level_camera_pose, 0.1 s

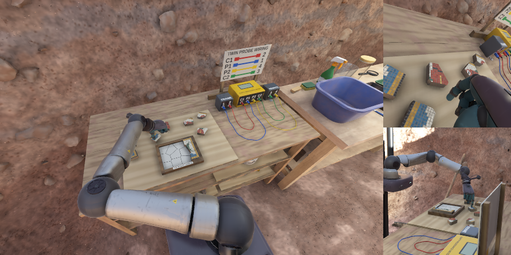R -189 713 579, 0 100 0, 57 0 82, 42, tips 15 8 124, 15 86 126, 6 44 74, -10 40 66, -21 39 60. Base. Camera 785, 0 75 66, 100 0 0
R453678395500600500557500582042t500500500i500500500m500500500r500500500l500500500 B500500500

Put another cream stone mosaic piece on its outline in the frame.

R446681396500600500549500587043t500499500
